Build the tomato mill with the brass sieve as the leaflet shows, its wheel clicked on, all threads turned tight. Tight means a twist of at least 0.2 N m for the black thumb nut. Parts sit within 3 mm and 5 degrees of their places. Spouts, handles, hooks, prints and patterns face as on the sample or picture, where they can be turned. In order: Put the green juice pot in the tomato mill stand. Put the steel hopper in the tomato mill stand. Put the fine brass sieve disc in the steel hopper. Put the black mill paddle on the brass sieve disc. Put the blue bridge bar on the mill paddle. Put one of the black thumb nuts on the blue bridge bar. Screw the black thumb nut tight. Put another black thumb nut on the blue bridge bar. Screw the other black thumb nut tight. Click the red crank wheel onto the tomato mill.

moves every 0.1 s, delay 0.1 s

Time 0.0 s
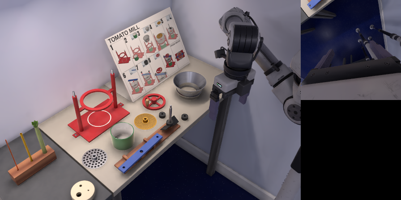C541 R555651421500600500582500557110e572624504

hold
B501502500
B502507500
B505515500
B507522500
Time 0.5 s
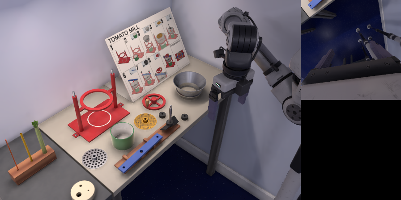C541 R554651421500600500582500557110e571624504

B509528499
B511533499
B512537499
B513540499
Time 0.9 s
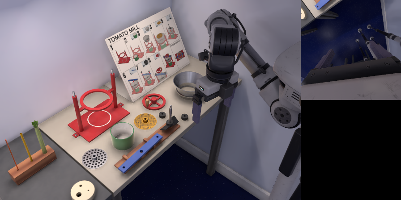C541 R541651417500600500582500557110e560624500

B513541499
B513540499
B513538500
B512535500
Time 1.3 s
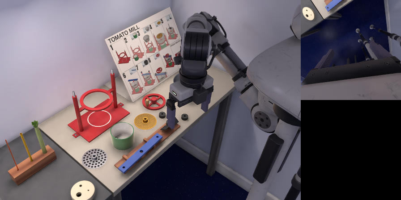C541 R524651412500600500582500557110e543624495

B510530500
B508524499
B506518499
B503511500
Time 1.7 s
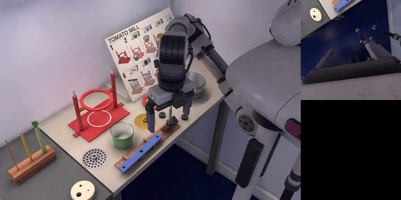C541 R511651409500600501582500557110e530624492

hold
hold
hold
hold
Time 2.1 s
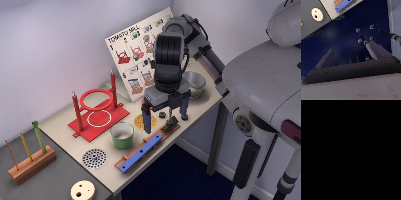C541 R510651408500600500582500557110e527624491

hold
hold
hold
R498504504500500500460
R495509509500499500460
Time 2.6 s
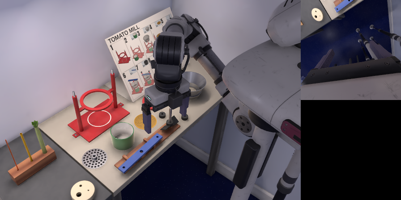C541 R510651408500600500582500557110e527624491

R492518518500499500460
R488525526500499500500
R484530533500498500460
R481531536500497500462e521519526
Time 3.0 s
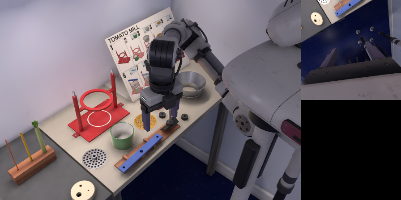C541 R506659417500600500581500558080e528631497

R479530537500497500500e531507525
R478529538500498500500e530506522
R476529538500498500500e522512518
R475528538500497501500e523507515
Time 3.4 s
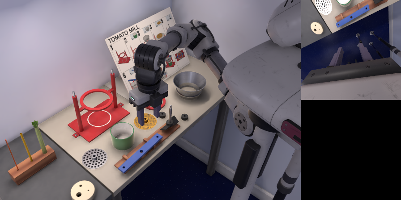C541 R497672432501600500579499561049e538637507

R475528538501497501500e519507512
R476527538501497500500
R475529537500497500500
R474530537
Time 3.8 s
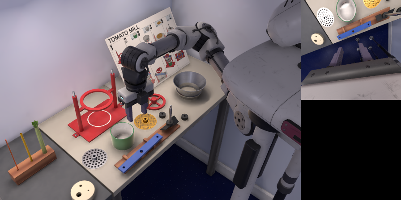C541 R485686450501600500576499566049e546645514

R476532535500498501500
R477534532501497501500
R479538528501497500500
R482540523500498500500
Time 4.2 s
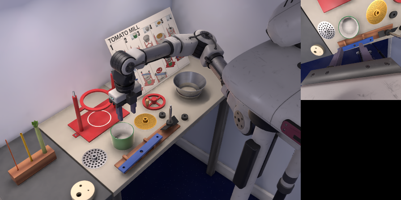C541 R476698462500600500573500568049e547652516

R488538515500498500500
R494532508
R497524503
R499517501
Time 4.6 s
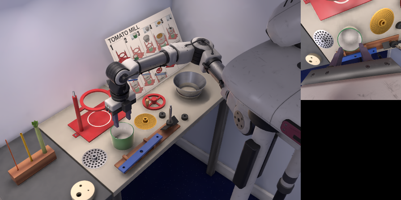C541 R471714468501600500572499570049e547662517

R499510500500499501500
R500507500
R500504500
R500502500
